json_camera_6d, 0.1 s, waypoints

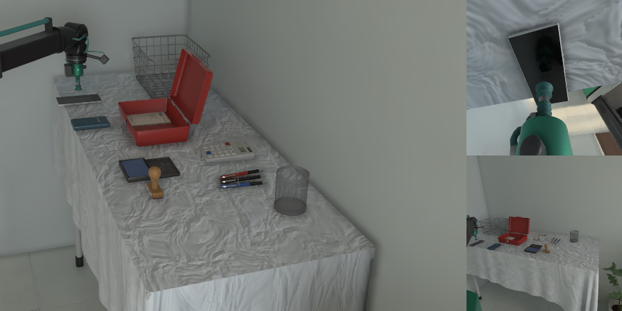R -523 -223 2239, -4 91 42, 37 41 -84, 40. Camera 815, 4 -90 -43
{"arm": {"position": [-0.523, -0.223, 2.239], "rotation": [0.929, -0.118, 0.349, 0.366, 0.407, -0.837], "gripper": 0.040}}

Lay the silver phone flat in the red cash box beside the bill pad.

{"arm": {"position": [-0.523, -0.223, 2.240], "rotation": [0.933, -0.121, 0.340, 0.359, 0.406, -0.840], "gripper": 0.040}}
